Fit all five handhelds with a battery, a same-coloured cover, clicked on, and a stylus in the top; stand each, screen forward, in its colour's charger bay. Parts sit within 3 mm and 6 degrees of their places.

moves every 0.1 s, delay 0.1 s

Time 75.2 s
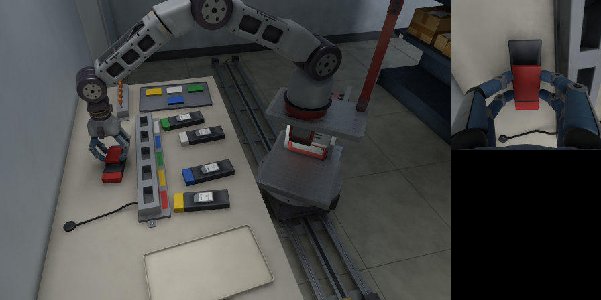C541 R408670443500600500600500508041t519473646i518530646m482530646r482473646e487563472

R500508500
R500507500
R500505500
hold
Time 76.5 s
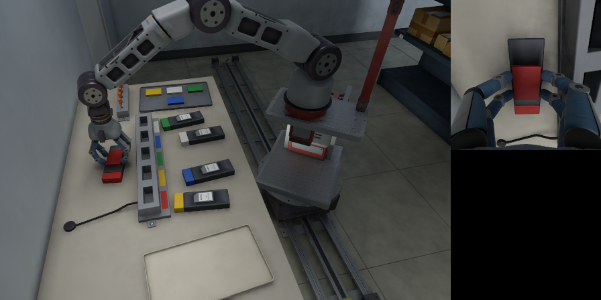C541 R408673443500600500600500509046t519471647i518533646m482532646r482470646e487565472

R501491500
Rt500498500i500501500m500501500r500498500
R500499500i500499500m500499500
Rm500499500r500499500
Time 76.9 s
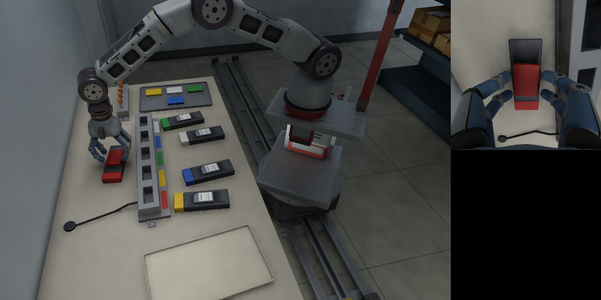C541 R408670443499600500600501509051t519468647i518535646m482534646r482468646e488563472

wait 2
Rt500504500i500497500m500497500r500503500
Rt500507500i500493500m500493500r500507500
Rt500510500i500490500m500490500r500510500
Rt500511500i500489500m500489500r500511500
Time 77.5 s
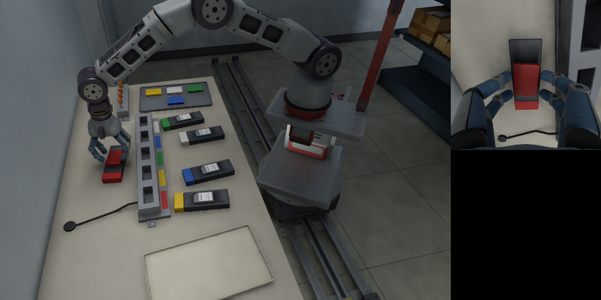C541 R408670443499600500600501509045t519471647i518532647m482531646r482469646e488563472

Rt500505500i500490500m500490500r500506500
Rt500505500i500495500m500495500r500504500
Rt500501500i500499500m500499500r500501500
Rt500506498i500493498m500494498r500508498
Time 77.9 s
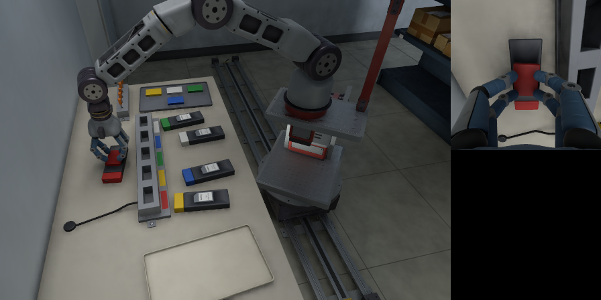C541 R408670443499600500600501509024t519480647i518520647m482520646r482479646e488563472

Rt500501500i500499500m500499500r500501500
Rt500501500i500498500m500498500r500501500
Rt500507498i500491497m500490497r500509497
R500501500500500499500t500499501i500501501m500501501r500500501
